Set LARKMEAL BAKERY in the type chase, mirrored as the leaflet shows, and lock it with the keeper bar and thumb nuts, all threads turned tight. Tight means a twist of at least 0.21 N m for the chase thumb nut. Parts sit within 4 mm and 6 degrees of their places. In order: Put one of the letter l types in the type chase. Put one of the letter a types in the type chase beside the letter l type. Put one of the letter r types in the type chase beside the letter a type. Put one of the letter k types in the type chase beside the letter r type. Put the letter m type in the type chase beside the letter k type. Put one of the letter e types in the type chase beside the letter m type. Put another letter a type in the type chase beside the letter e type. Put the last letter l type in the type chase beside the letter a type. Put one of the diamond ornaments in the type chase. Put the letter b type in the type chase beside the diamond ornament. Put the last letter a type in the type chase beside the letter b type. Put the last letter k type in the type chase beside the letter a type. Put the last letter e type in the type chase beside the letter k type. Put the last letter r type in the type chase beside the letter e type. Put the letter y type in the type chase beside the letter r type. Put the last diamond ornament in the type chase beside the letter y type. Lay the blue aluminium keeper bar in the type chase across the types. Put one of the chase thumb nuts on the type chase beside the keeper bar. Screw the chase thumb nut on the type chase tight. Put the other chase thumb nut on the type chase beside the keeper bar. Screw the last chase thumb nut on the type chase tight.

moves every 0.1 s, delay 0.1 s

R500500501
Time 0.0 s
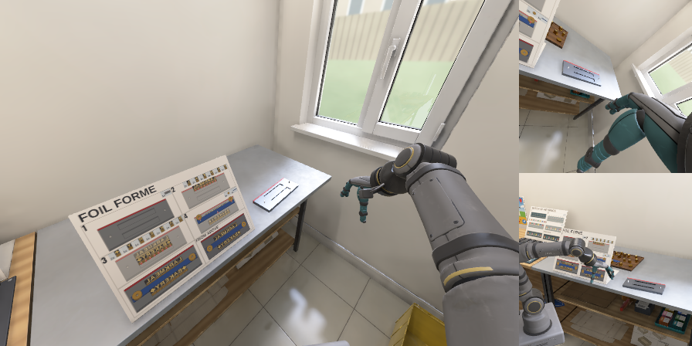C533 R563585344500600500490500600081t513490603i518589604m503590605e541553247 E494533

R500499501
R500495501e500495500
R500489501e500489500
R501483501e500482500
R501478501e500477500
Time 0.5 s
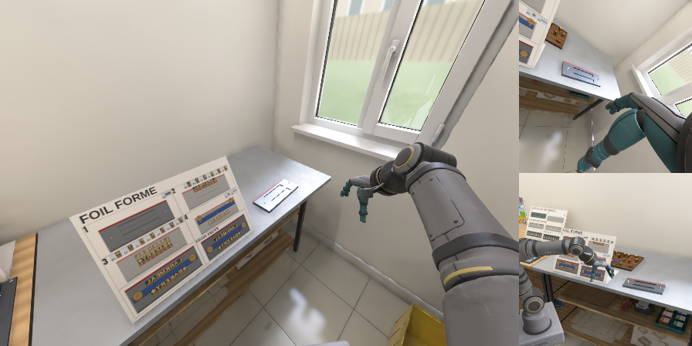C533 R563585345500600500490500600081t513490603i518589604m503590605e541553247 E494533

R501473500e500474500
R500467500e500473501
R500468500e500473501
R500469501e500473501
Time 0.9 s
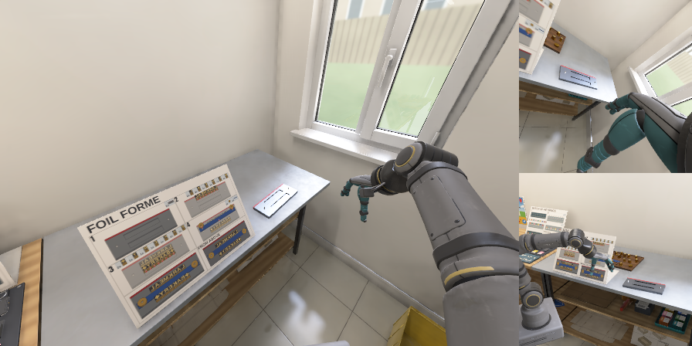C533 R563584344500600500490500600081t513490603i518589604m503590605e541554247 E494533

R500473501e500473501
R500474501e500473500
R500474501e500473500
R500473501e500473500
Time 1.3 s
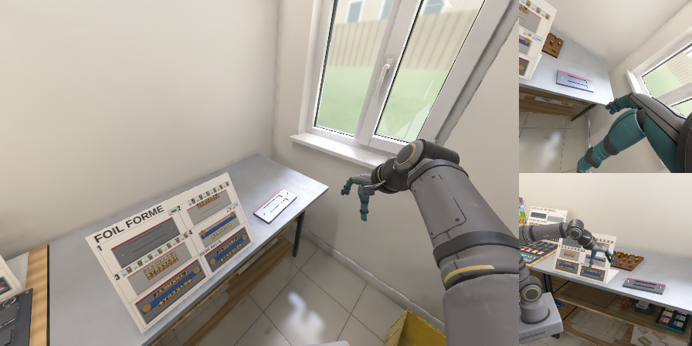C533 R563584344500600500490500600081t513490603i518589604m503590605e541554247 E494533

R501474501e500473500
R501473501e500473500
R501473501e500473500
R500473501e500473500
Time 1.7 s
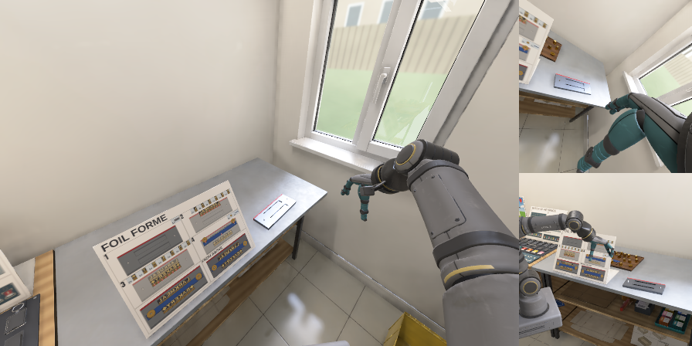C533 R563584344500600500490500600081t513490603i518589604m503590605e541554247 E494533

R500473501e500473500
R500473501e500473500
R500473500e500473500
R500474500e500473500
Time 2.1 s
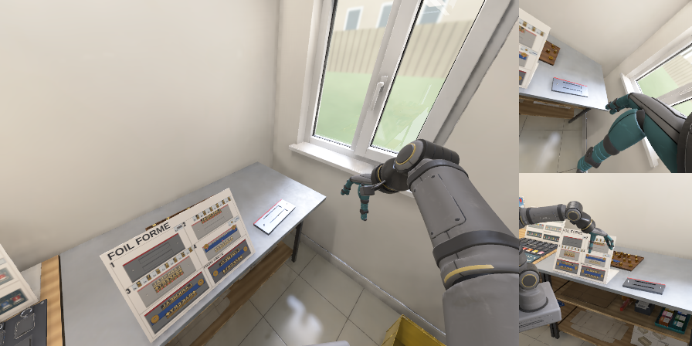C533 R563584345500600500490500600081t513490603i518589604m503590605e541554247 E494533

R500474501e500473500
R500474501e500473500
R500473501e500473500
R501473501e500473500
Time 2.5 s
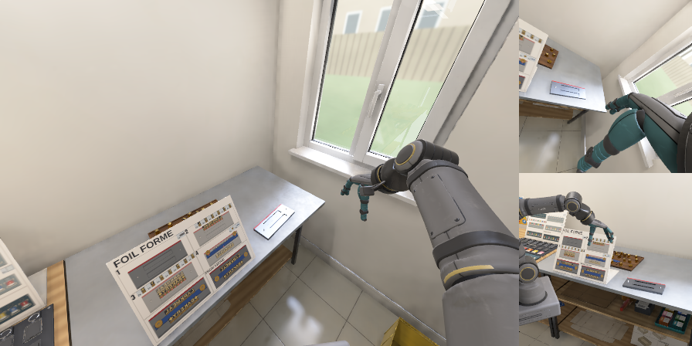C533 R563584344500600500490500600081t513490603i518589604m503590605e541554247 E494533

R501473501e500473500
R501477501e500473500
R500481501e500475499
R500488501e500482499
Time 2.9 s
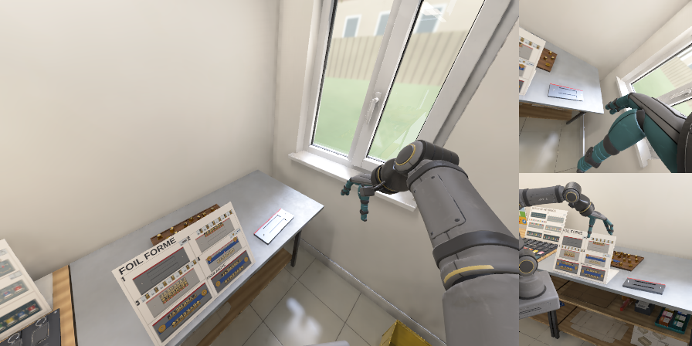C533 R563584344500600500490500600081t513490603i518589604m503590605e541554247 E494533

R500493501
hold
hold
hold
hold
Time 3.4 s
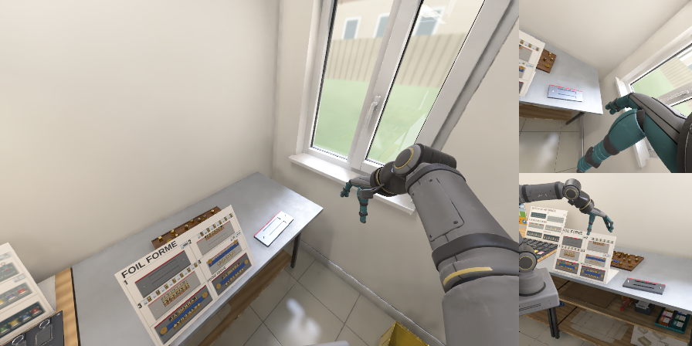C533 R563586344500600500490500600081t513490603i518589604m503590605e541553247 E494533

B503500504
B510500513
B521500526
B531501539
B541502552
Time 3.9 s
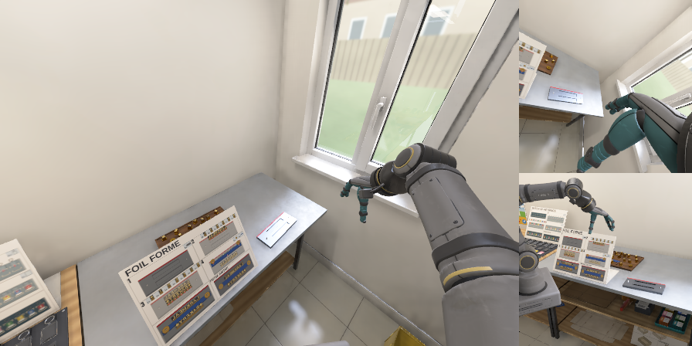C532 R563585345500600500490500600081t513490603i518589604m503590605e541553248 E494533

B550503563
B557504572
B562504578
B564505582
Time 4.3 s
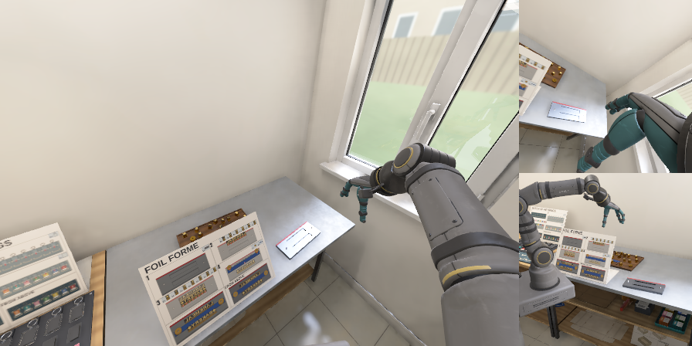C533 R563586345500600500490500600081t513490603i518589604m503590605e541553248 E494533

B566505584
B565505583
B563504580
B558504574
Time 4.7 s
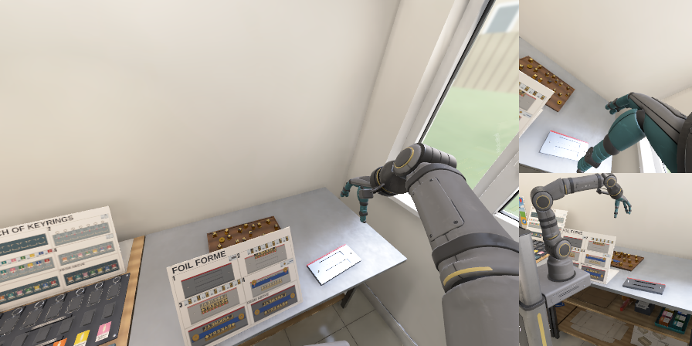C533 R563585344500600500490500600081t513490603i518589604m503590605e541553247 E494533

B552503566
B543502555
B534502544
B524501531
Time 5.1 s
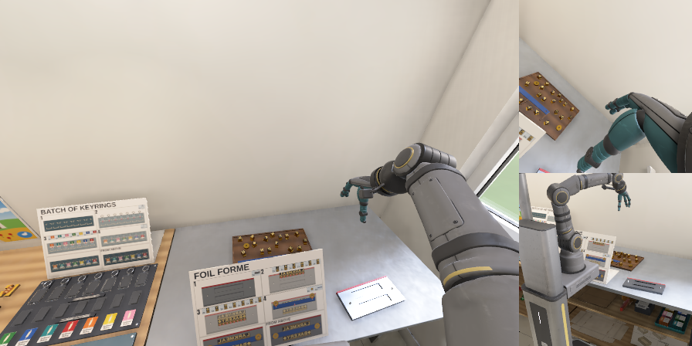C533 R563586344500600500490500600081t513490603i518589604m503590605e541553246 E494533

B513500517
hold
hold
hold
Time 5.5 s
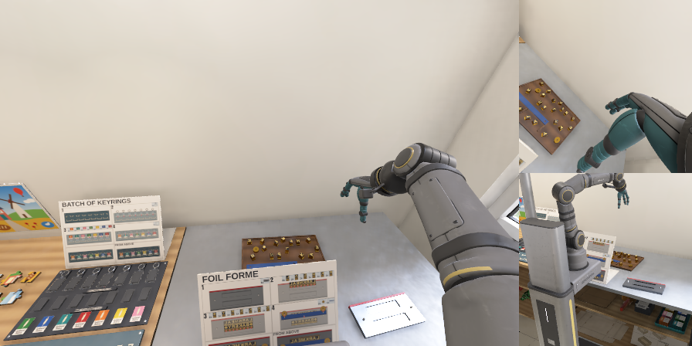C533 R563586344500600500490500600081t513490603i518589604m503590605e541553246 E494533

hold
hold
E490509
E465530
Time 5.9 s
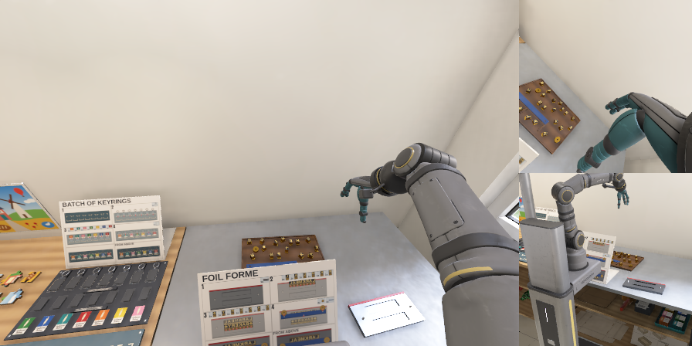C533 R563585344500600500490500600081t513490603i518589604m503590605e541553247 E494533

E433558
E406580
E398587
E413574
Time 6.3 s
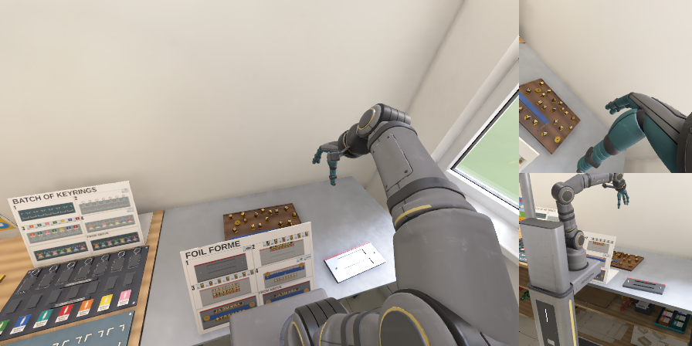C542 R539582357500600500471500596081t513490603i518589604m503590605e536549257 E483543

E444548
hold
hold
hold
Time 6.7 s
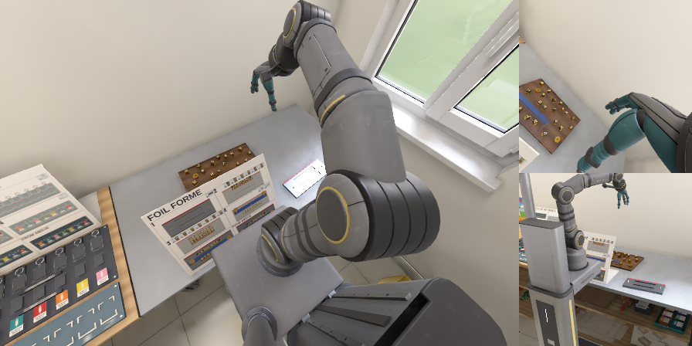C557 R500577366500600500444500583081t513490603i518589604m503590605e527544270 E466557

hold
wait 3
Ri499500500m500492500
Ri497500500m500471494
Ri496500500m501453476
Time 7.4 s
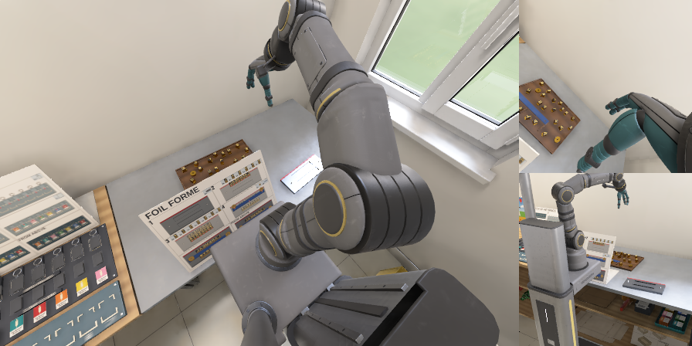C557 R499577366500600500443500582081t513490603i517589604m503586605e526544271 E466558

Ri496500500m502456463
Rm502474466
hold
hold
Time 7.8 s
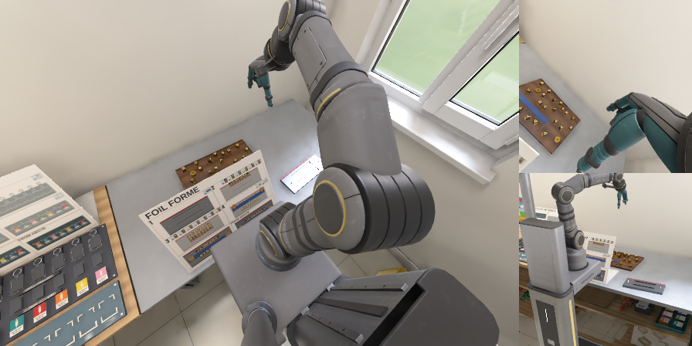C557 R499577366500600500443500582061t513490603i513588604m505537569e526544271 E466558

Rm500500495
R498502502t500503501i500496501
R494510503t500509501i500490501
R487522506500501500500t500511501i500488501
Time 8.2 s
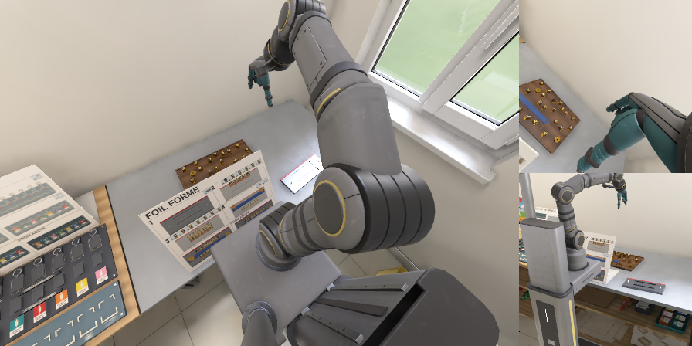C557 R498577367500600500443500582058t513491604i513585605m505537563e526544271 E466558

R477540510500502500500t500512500i500491499
R469555514500503500500t500511500i500492499
R464565516500503500500t500512500i500490500
R462569517500504500500t500513500i500487500
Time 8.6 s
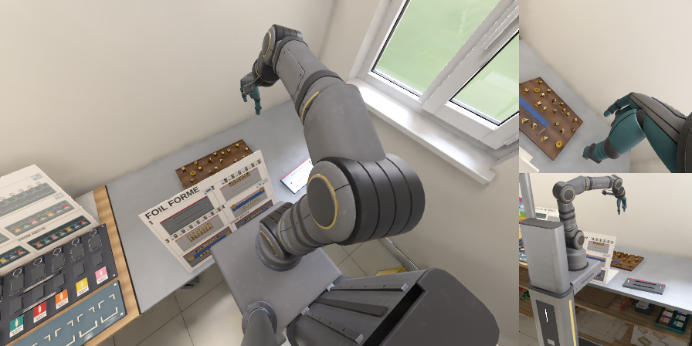C557 R491591370500600500445500583037t513505604i513572605m505537563e525544273 E466558

R461571516500504500500t500512500i500488500
R461572516500505500500t500510500i500495500
R461572516501506500500t500508500i500495500
R462571516501507500500t500503499i500493499
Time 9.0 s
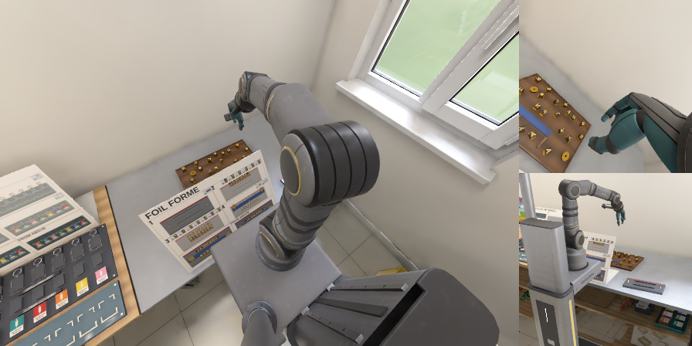C557 R478615375501600499449501586018t513518605i513561605m505537562e518542282 E466558

R462572516501508500500t500499500i500499500
R463572516501509501500t500502499i500497499
R463572516501509501500t501516496i502486496m500500498
R464572516501510501500t500502500i499500500m501500500
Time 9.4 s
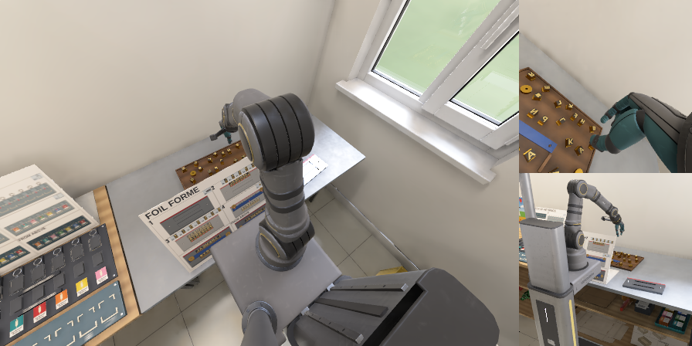C557 R465639380501600499457501590014t513520604i513557605m505537562e504545297 E466558

R464571515501510500500t500507498i500493498m500500499
R468567513501509500500t499493502i498508502m500500501
R476554510501506500500
R486538506501504501500
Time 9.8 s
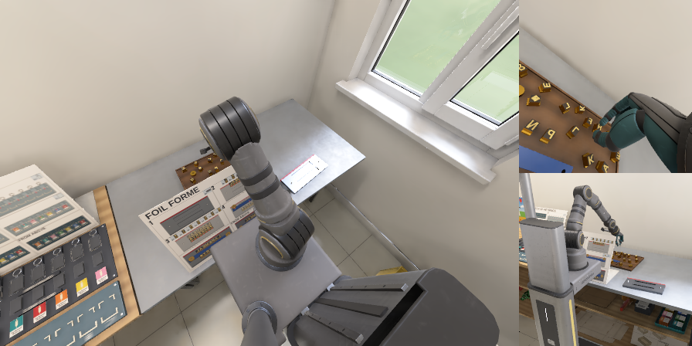C557 R454662385501600499467501594007t513526603i513553604m505537562e486556310 E466558

R494520503
Ri500501500
R500502501500500500500
hold
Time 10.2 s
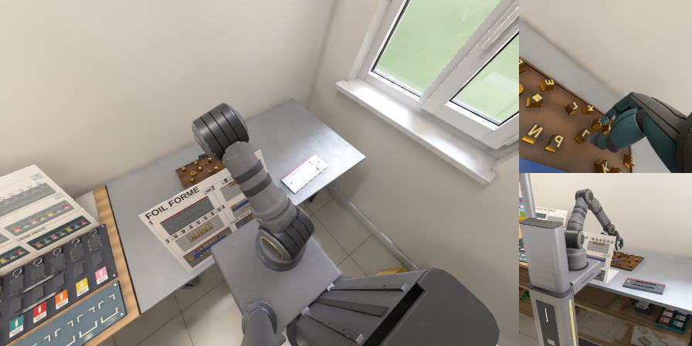C557 R451670386500600500470500595013t512522604i512557605m505537562e481563315 E466558

hold
R500499500
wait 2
R500506501
R500514501
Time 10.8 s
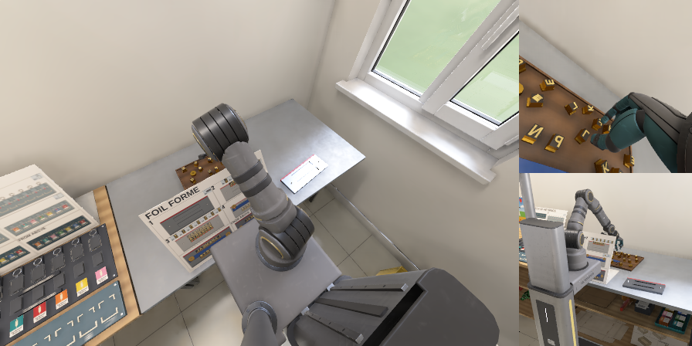C557 R451670386500600500470500595013t512522604i513557605m505537562e480563314 E466558

R501525502
R502531502500501501500
R501530502
R501524501
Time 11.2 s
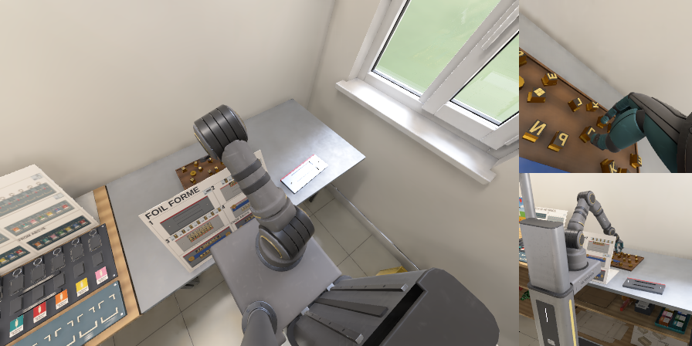C557 R451676386500600500470500595013t512522604i513557605m505537562e480567318 E466558

R500515501
R500507500
hold
hold
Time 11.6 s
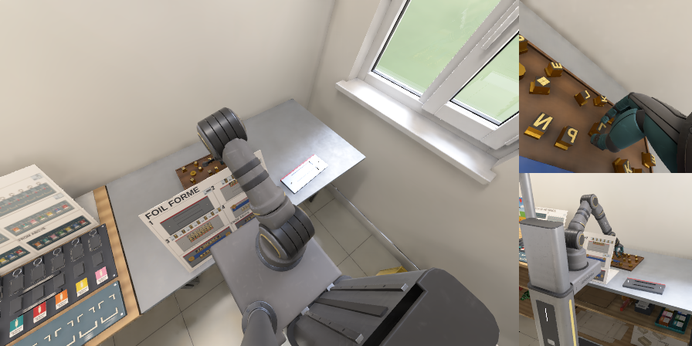C557 R451683386500600500470500595013t512522604i513557605m505537562e479571322 E466558

Rt500503500i500498500
Rt500505500i500496500
Rt500505500i500496500
Rt500505500i500496500
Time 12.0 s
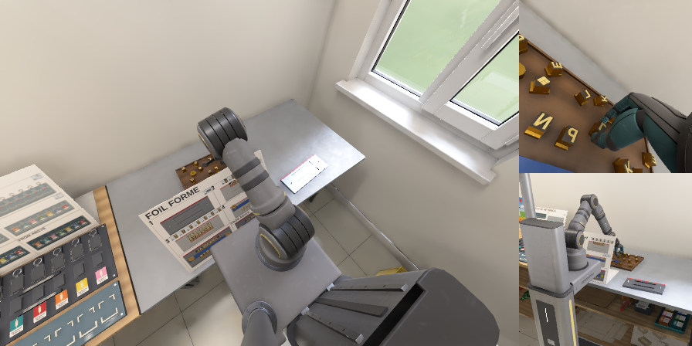C557 R451683386500600500470500595009t512524605i513555605m505537562e479571322 E466558

Rt500505500i500496500
Rt500501500i500499500
Rt501504498i501495498m500500499
Rm500500497
Rt501507498i501494498
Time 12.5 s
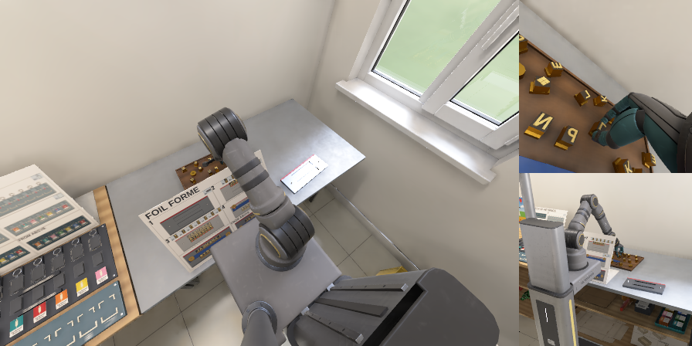C557 R451683386500600500470500595006t513526605i513553605m505537562e479571322 E466558

Rm500500497
R501497500i500495499m500500497
R501488500t500506499
R502476501
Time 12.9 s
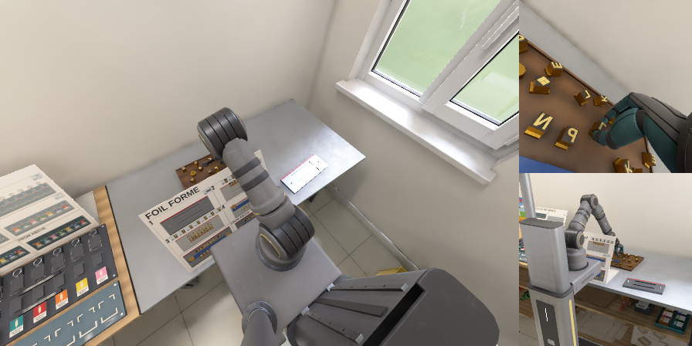C557 R451683386499600500470500596005t513527604i513553605m505537558e479571322 E466558

R507455501
R514438502
R523425503
R530421504
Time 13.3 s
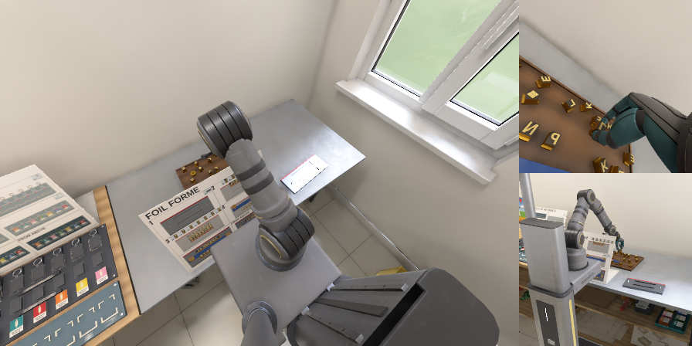C557 R454668387499600500470499596005t513527605i513553605m505537557e482563316 E466558

R535421504500501499500
R537422505499502499500
R539423504499504499500
R540423505499505500500
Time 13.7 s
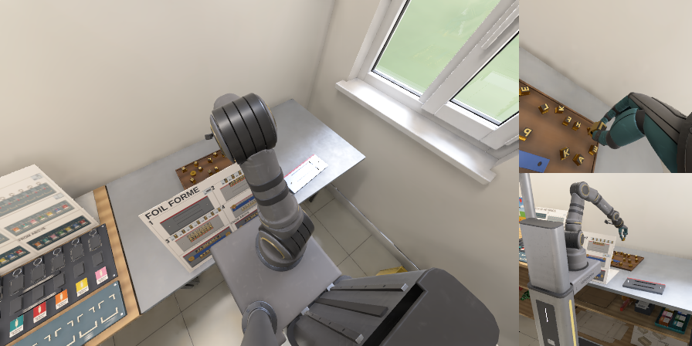C557 R465641388500600500471499596005t513527605i513553605m505537557e493550304 E466558

R543424504499507500500
R545426504499509500500
R550429504499512499500
R554433504499517499500
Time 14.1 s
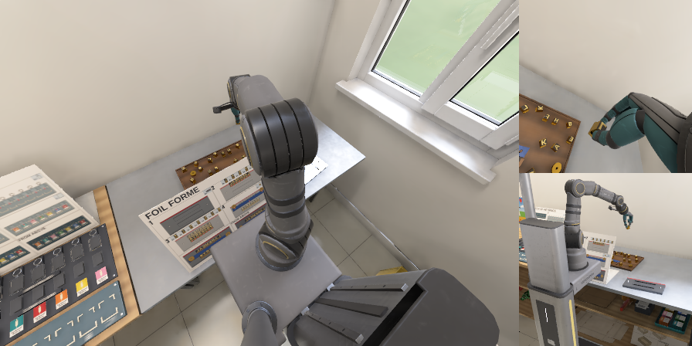C557 R479616389499600500479500598005t512527605i513553605m505537557e505544294 E466558

R562444503498526499500
R569458502498535499500
R571484500497544500500
R569509499498550500500
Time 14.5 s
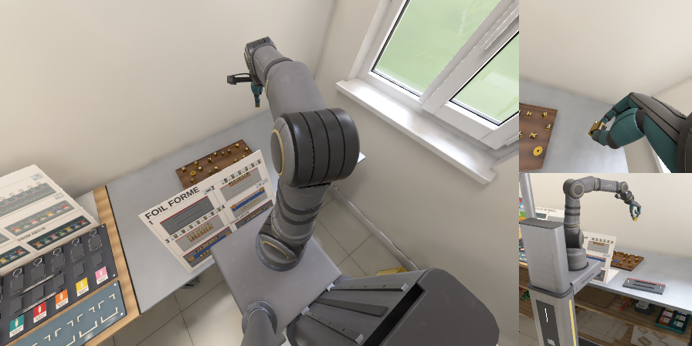C557 R500598390499600498510502600005t512527605i513553605m505537557e515543288 E466558

R563532497497554500500
R558546496498555500500
R554555495498555501500e461509532
R552560495498555501500e454516542
